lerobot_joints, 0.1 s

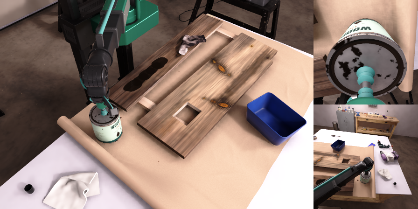R joints 51 99 124 124 0 -99 -51, 503 -559 119, 0 0 -100, 0 -100 0, 0. Torso joints 649. Camera 1034 -892 885, -41 49 -77, 77 64 0
{"j1.pos": 51.0, "j2.pos": 99.0, "j3.pos": 124.0, "j4.pos": 124.0, "j5.pos": 0.0, "j6.pos": -99.0, "j7.pos": -50.9, "grip.pos": 0, "t1.pos": 648.6}

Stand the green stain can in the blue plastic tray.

{"j1.pos": 51.0, "j2.pos": 101.0, "j3.pos": 126.0, "j4.pos": 126.0, "j5.pos": 0.0, "j6.pos": -101.0, "j7.pos": -50.9, "grip.pos": 0, "t1.pos": 649.0}
